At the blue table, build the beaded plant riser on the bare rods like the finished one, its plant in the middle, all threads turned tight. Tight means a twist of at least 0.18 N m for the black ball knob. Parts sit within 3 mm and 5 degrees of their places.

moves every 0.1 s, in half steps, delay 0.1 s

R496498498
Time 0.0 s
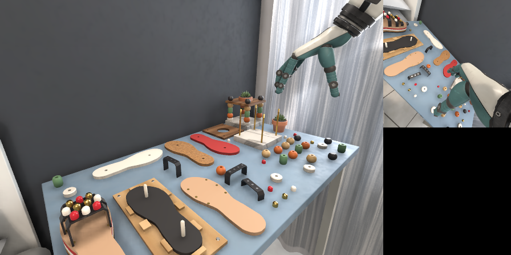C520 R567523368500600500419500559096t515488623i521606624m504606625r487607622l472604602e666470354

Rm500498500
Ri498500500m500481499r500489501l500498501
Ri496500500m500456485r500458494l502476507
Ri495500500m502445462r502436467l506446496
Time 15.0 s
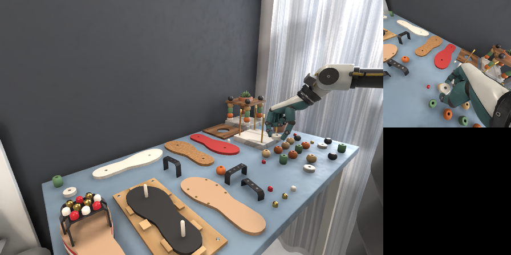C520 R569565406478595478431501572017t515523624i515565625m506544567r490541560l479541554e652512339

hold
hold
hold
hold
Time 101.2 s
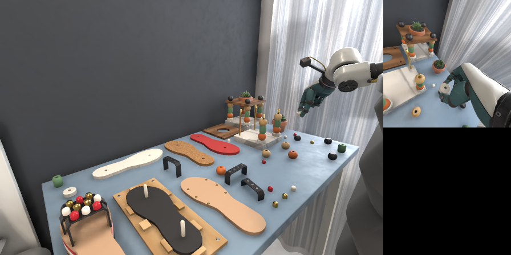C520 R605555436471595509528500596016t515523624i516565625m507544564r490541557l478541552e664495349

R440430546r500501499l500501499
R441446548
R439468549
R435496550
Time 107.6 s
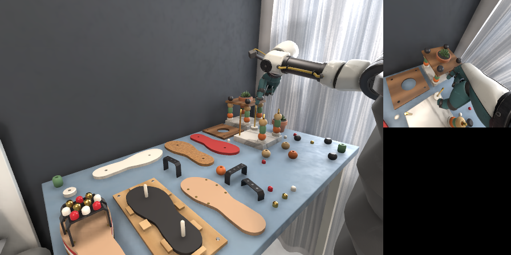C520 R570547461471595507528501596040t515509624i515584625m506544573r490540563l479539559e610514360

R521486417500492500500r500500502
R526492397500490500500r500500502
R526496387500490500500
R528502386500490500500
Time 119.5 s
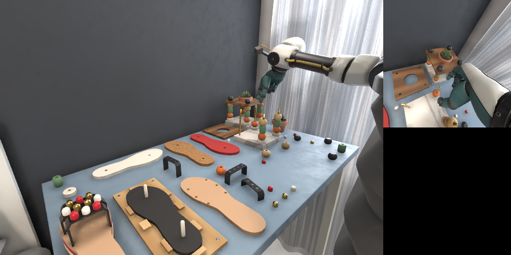C520 R572545461470595501515503599035t515512625i515581626m506543573r490540562l478539557e618512362

R587470426500534500500r500500502
R589486422501536502500r500500502
R588510424500536500500
R585532426502534499500
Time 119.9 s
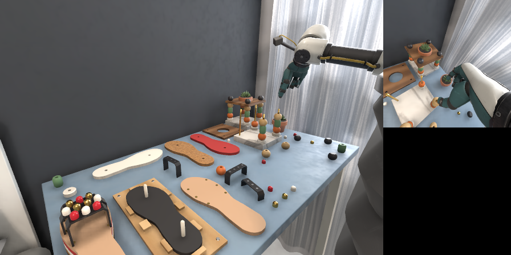C520 R588538448471595509536502593035t515512625i515581626m506544574r490540565l478540559e644507355

R580550429502532499500
R576558432500532500500
R574560436500532500500
R574562436500532500500
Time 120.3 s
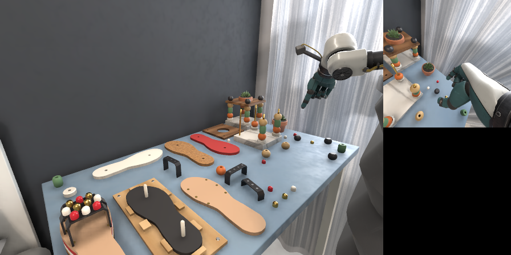C520 R606546434474595517557501582035t515512625i515581626m506544574r490540566l478540559e665493349

R574562436500530500500
R573560437500530497500
R566556444500528497500
R555552450500524500500
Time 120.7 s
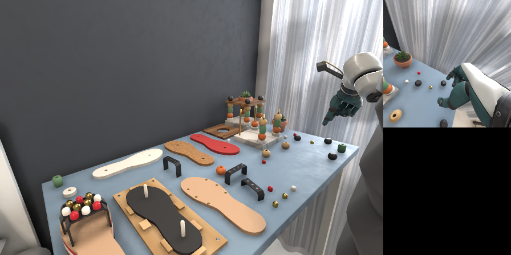C520 R622559421478595522574501568035t515512625i515581626m506544574r490540566l478540559e672488342

R535542470500514500500
R515536484499508498500
R502522496
hold
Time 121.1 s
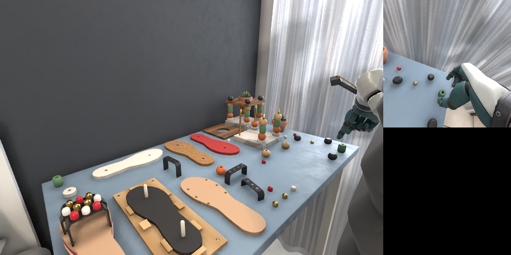C520 R632569413482595526583500556035t515512625i515581626m506544574r490540566l478540559e672495332

hold
hold
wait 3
R496498501
hold
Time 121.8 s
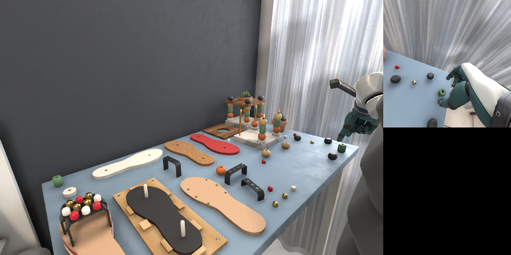C520 R633572413483595525583500555035t515512625i515581626m506544574r490540566l478540559e671497331

R496498501
hold
hold
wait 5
R499512498t500505500i500496500
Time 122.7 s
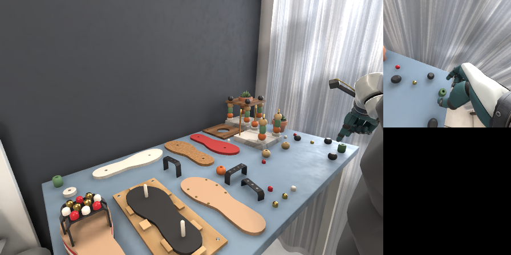C520 R632572413483595525583500555035t515512625i515581626m506544574r490540566l478540559e671498331

R499526498i500495500
R498534497
R498532497t500504500i500494500
R499530498t500504500i500494500
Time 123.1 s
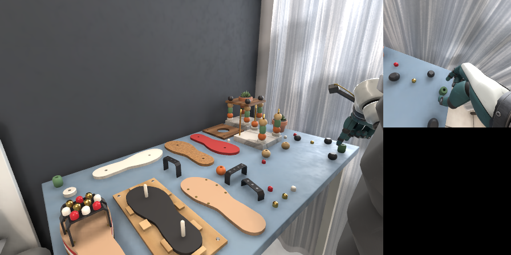C520 R633575413483595525583500555030t515516625i515578626m506544574r490540566l478540559e668503327

R498524501t500504500i500494500
R497514500t500504500i500493500
R497504500t500505500i500493500
Rt500505500i500493500
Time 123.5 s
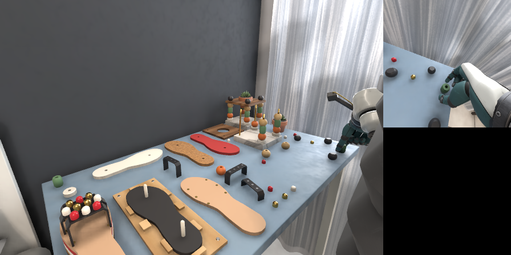C520 R633582412483595525583500556021t516521625i515570626m506544574r490540566l478540559e664508324

Rt499505500i500493500
Rt499505500i500493500
Rt500505500i501493500
Rt500503499i500495498
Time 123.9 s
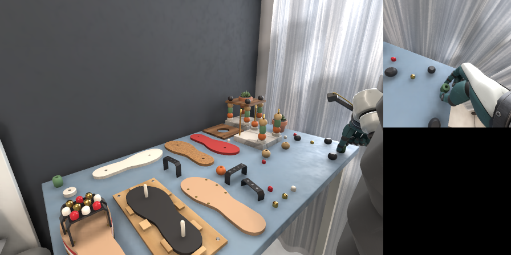C520 R633582412483595525583500555013t515526625i515563626m506544574r490540566l478540559e664508324

Rt501508498i501492497m500500498r500501499l501500499
Rt501512497i502489496m500500497r500500497l501500497
Rt501512497
Rt501512497i502489497m500500497r500500497
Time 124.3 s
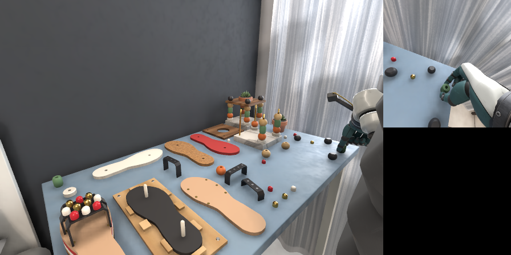C520 R633582412483595525583500555011t515526625i516560626m506544572r490540564l479540558e664508324

R497486500m500500497r500500497l501500498
R498470501m500500497l501500498
R490450507t501509498i501490497m500500497r500500497l500500498
R476432518t501506499i501493498m500500497l500500498
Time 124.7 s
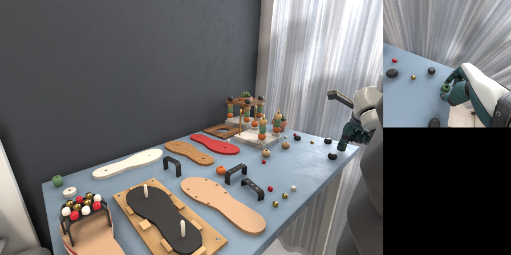C520 R633579412483595526583500555010t515527624i516561626m506544569r490540561l479540555e666506325

R460418529t501505499i500494498m500500497r500501499l500501498
R447412539m500500499r500502500l500501499
R439412545m500500501l500500501
R435410547
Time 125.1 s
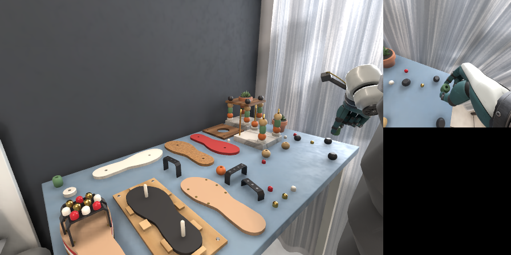C520 R627567416483595526583500555011t515527625i516561626m507544566r490540559l479540553e668499335

R431416551
R424430555
R419448562
R412464566t501507498
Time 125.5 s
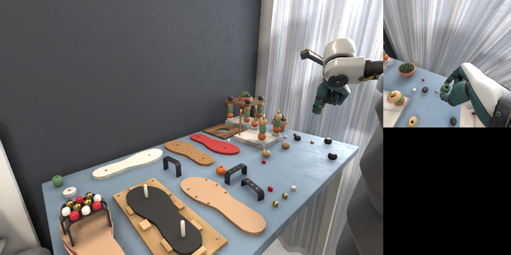C520 R612548428483595525583500555011t515526625i515561626m507544567r490542560l479540554e656507344

R408480570i501493498
R405490570t500508498i501492498l500501499
R405494570t500509498i501491497m500500499r499500499
R408494570t501510498i502490497m500500498r499501498l500501498
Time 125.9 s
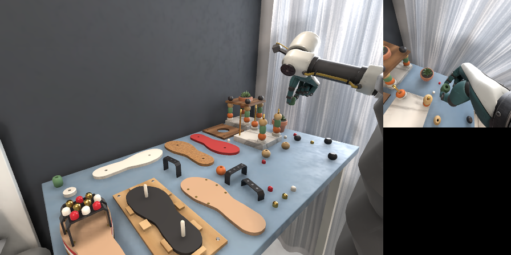C520 R594543442483595525583500555011t516527624i515561626m507544567r490542559l479540554e623519350

R416494564t501511498i502489497m500500497
R428494555503500500500t501512498i502489497r500501498l500501498
R447500539m500501498r500501498
R471508521
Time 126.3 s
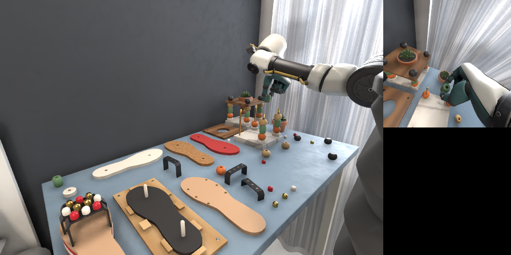C520 R576543455483595525583500556010t515527624i516560626m507544564r490543557l478541552e598515358

R489510508
Rt501508498i501491497
Rt501505499i501494498m500499501r500499501l501499501
Rm500499502r500499502l501499502
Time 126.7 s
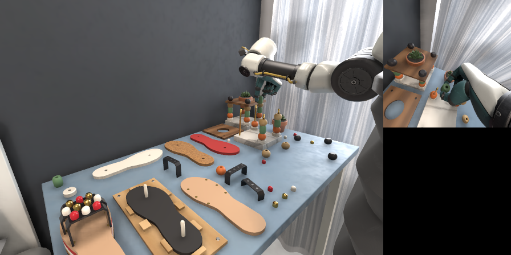C520 R572545458483595525583500555011t515527625i516561626m507545563r490543556l478542551e593513359

Rm500499503r500499503
Ri500494499l500499502
hold
R502496496
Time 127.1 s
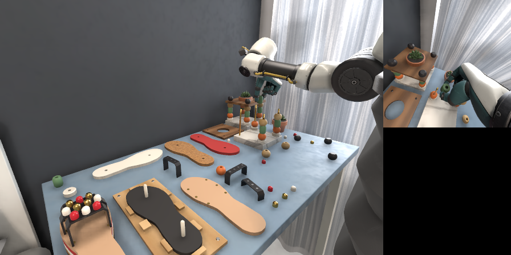C520 R572545458483595526583500555011t516527625i516561626m507544566r490542559l478541553e593513359

R504494495
hold
hold
hold
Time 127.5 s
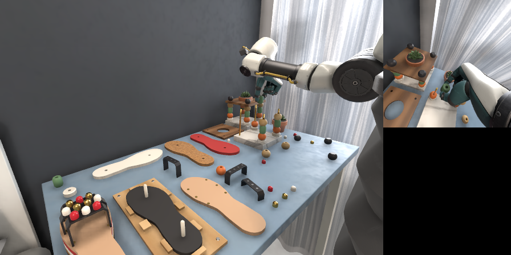C520 R572545458483595526583500555011t516527625i515561626m507544566r490542559l478540554e594513359

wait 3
Rm500500501r500500501l501500501
hold
R497498502
R491500511502500499500
R489502518500500497500
R487502519500500497500
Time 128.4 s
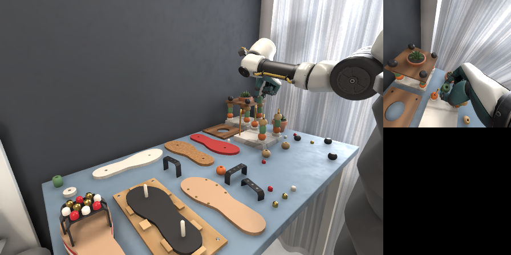C520 R571545460484595526583499555011t516527625i515561626m507544567r490542560l479540555e592513360

R489502515500500497500
R495502506
R499502498
R501504494
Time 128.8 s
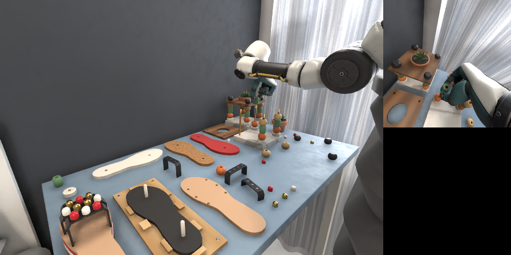C520 R569547463485595526583498555011t516527625i515561626m507544567r490542560l479540555e588509362

R499506496
R500506497
hold
R500498497
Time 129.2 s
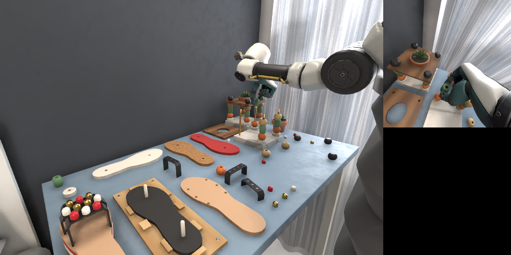C520 R569549463485595526583498555011t516527625i515561626m507544567r490542560l479540555e588510362

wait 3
Rt499506499i501493498
hold
hold
R500510497
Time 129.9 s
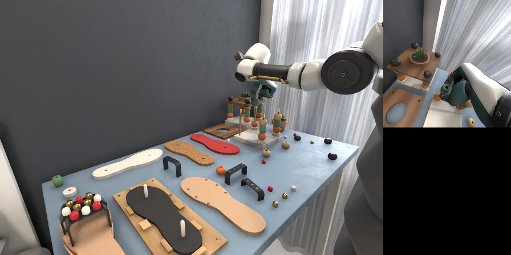C520 R570549463485595526583498555011t515527625i515561626m507544567r490542560l479540555e588510362

R500524497
R499544496
R498556497
R499556496
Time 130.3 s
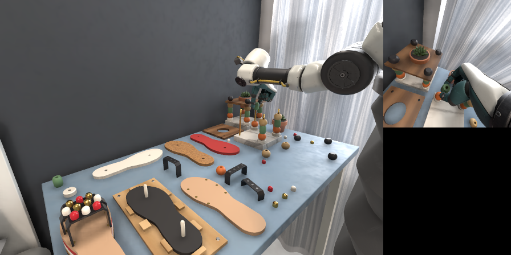C520 R570554463485595526583498555011t514526625i515560626m507544567r490542560l479540555e588510362

R500546497t502507498
R500534497r500500499l500500499
R500520497i501494498
R499508496t501506499
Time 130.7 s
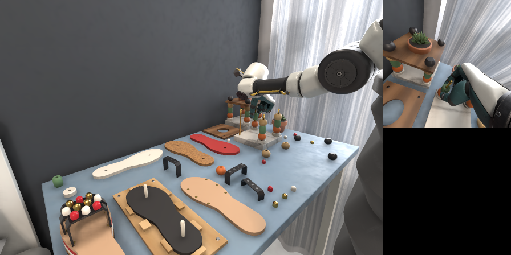C520 R569565463485596526583498555011t515527625i515561626m507544567r490542560l479540555e586509361

Rt500506499
R500496497r500500501l500500501
hold
hold
R500494497t500503499i500497499
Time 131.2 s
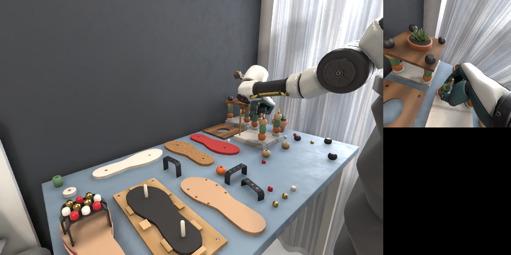C520 R569566463485595526583498555011t515527625i516561626m507544567r490542560l478540555e585509362

R500490497t500501500i500501500r500500499l500500499
R500478497t500498500i500502500
R500460497t500496500i500504500
R500434497t500490500i499513500m500500502r500499501l501500501
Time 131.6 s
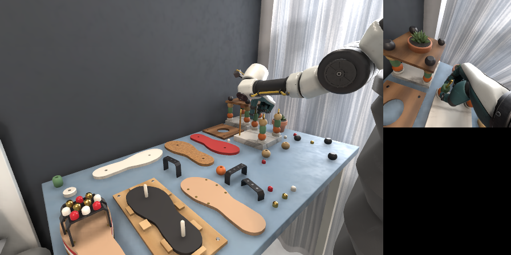C520 R569564463485595526583498555013t515525625i515563626m507544567r490542560l478540554e586509361

R501416494t500481499i500523499r500498503l501499503
R503410490t500487500i500519499m500500502r500498503l501499504
R506418481i500510499m500499505r500499503l500499504
R514428462r500500502l500500502
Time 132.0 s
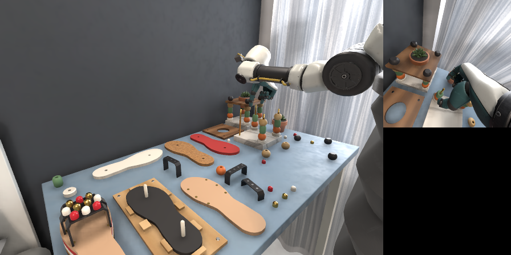C520 R570548462485595526583498555039t515509624i515584625m507544570r490540563l479539557e589511361

R522440445r500500502l500500502
R528458433r500500502
R530478426500500503500
R534508421
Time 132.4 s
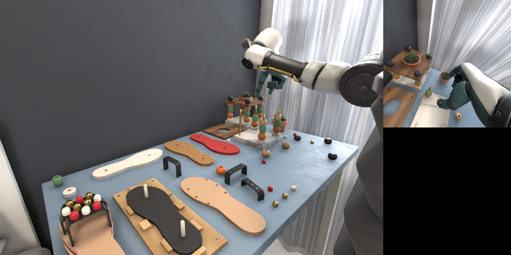C520 R575538451485595526583498555040t515509625i515584625m507543574r490540565l478539560e596516357

R533532419
R531556420
R529572427
R525584440
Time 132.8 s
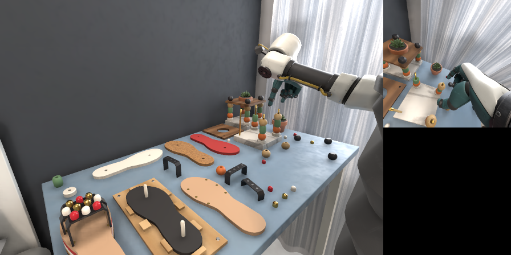C520 R581546435484595526583499555040t515509625i515584625m507543574r490540566l478539560e609524345

R521590447
R517590455500500503500
R514584462
R508564474
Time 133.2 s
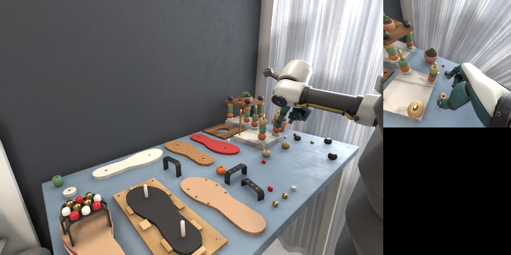C520 R586562426483595526583500555040t515509625i515584625m507543574r490540566l478539560e616528333

R502542486
R499518496
R499506498
hold
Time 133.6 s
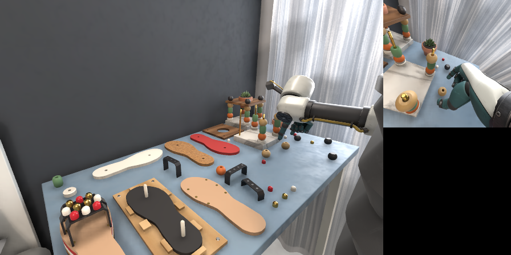C520 R587573423483595526583500555040t515509625i515584625m507543574r490540566l478539560e617530328

hold
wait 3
R498496501
hold
hold
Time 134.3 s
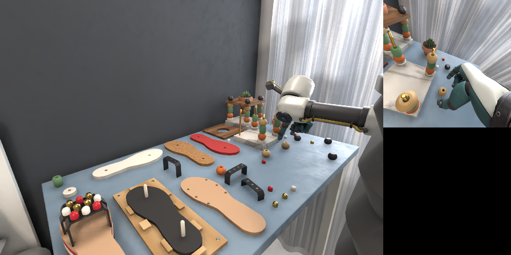C520 R587573423482595526583500555040t515509625i515584625m507543574r490540566l478539560e617530328

R499498498
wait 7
R500512497t500504500i500494500
R502526499
R503532498t500504500i500494500
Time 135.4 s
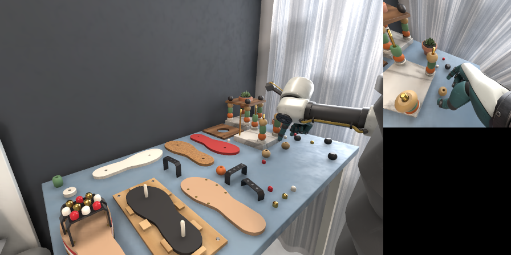C520 R587575423483595526583500555037t515511625i515581625m507543574r490540566l478539560e617530328

R502530499t500503500i500495500
R502528499t500503500i500495500
R499524498t500503500i500495500
R499514498t500504500i500496500
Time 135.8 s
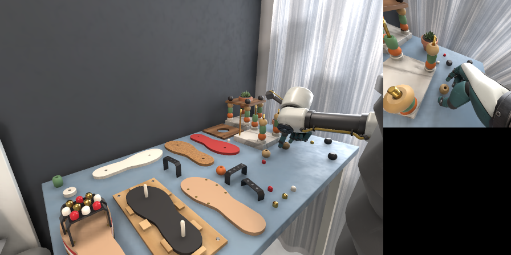C520 R588581423483595526583500555029t515515625i515575625m507543574r490540566l478539560e616530327

Rt500504500i500496500
Rt500505500i500496500
Rt500505500i500496500
Rt500505500i500496500
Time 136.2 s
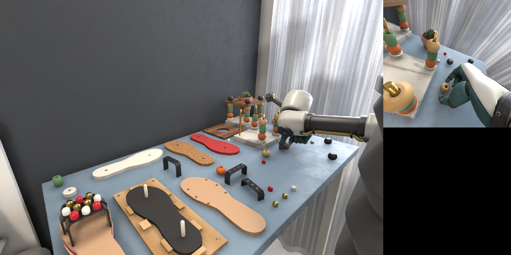C520 R587583423482595526583500555022t515519625i515570625m507543574r490540566l478539560e616530327

Rt500505500i500496500
Rt500505500i500496500
Rt500505500i500496500
Rt500502500i500499500
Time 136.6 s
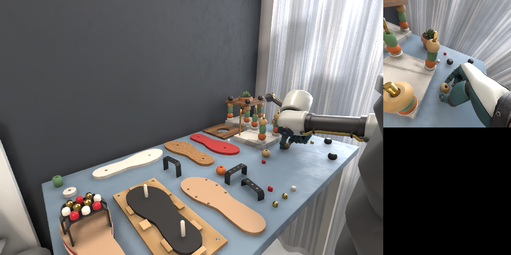C520 R588583423482595526583500555016t515524625i515567625m507543574r490540566l478539560e616530327

Rt500505499i501495499m499500499r500501499l501500499
Rt500509497i501490497m500500497r500500497l501500497
R499488498t500510497
R499472498t501511497i501489497m500500497r500500497l501500497
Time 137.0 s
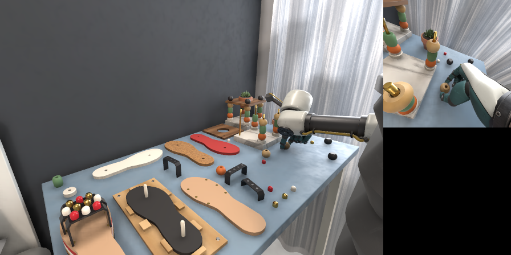C520 R588583423483595526583500555014t515526624i515565625m506543572r490540564l479539558e616530327

R496450505m500500497r500500497l501500497
R492428513m500500497
R489410523m500500497r500500497l500500498
R485402531m500500497r500501497l500500498
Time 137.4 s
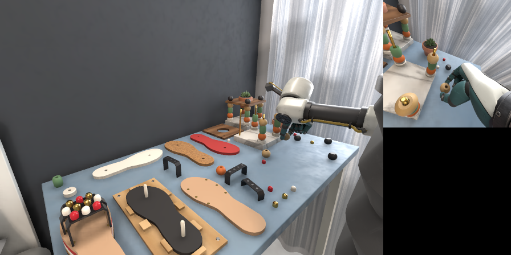C520 R587572425482595526583500555013t515526624i515565625m507543568r490540560l479539555e617529329

R483400537
R479402540m500500497r500501498l500501498
R477412547
R472428557
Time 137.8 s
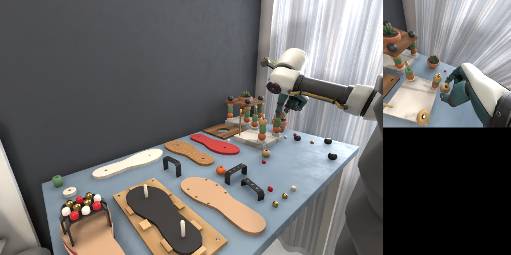C520 R584554431482595526583500555013t515526624i515565625m507543565r491540558l479539553e614527339

R470452571t502511498m500501499r499501499l500501499
R464472583
R463486582
R468494568m500501499r500502499l500501499
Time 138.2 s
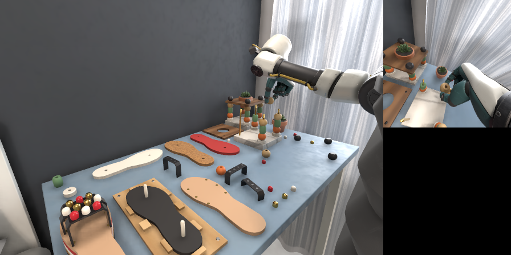C520 R578544446483595525583500555014t515526624i515565625m507544564r490541557l478541552e603520352

R478500548502500499500
R487508527
R494510509
hold
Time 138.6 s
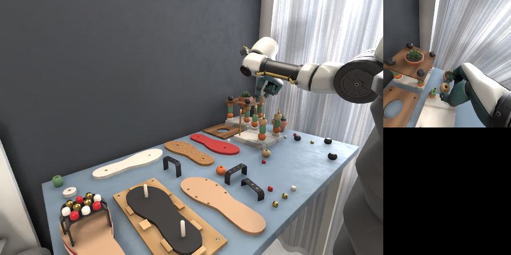C520 R572545457483595525583500555014t515526624i515565625m507545563r490543556l478542551e594514359

hold
hold
hold
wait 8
R495498506498500501500
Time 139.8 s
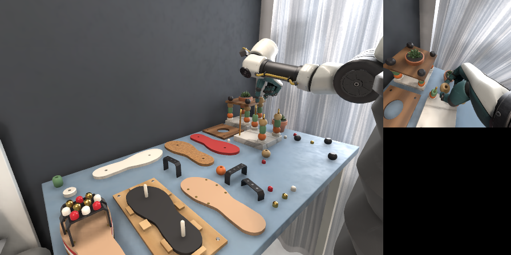C520 R572546457483595526583500555014t515526624i515565625m507545563r490543556l478542551e594514359

R490500517496500505500
R487500522495500506500
R489502518496500505500
R493502510
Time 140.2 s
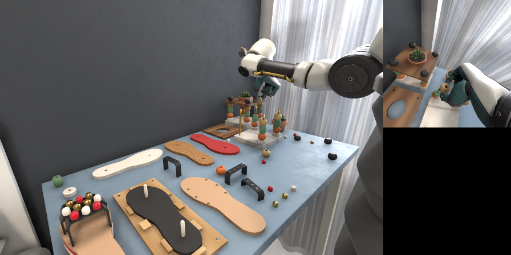C520 R571546461481595523583503555014t515526624i515565625m507545563r490543556l478542551e591511362

R498504501
R499502498
R499504496
R499504496
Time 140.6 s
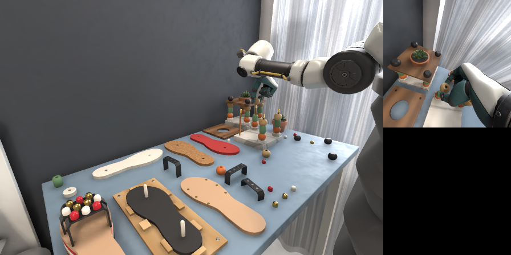C520 R570548462480595523583505555014t515526624i515565625m507545563r490543556l478542551e590510363

R500504497
hold
R500498497
hold
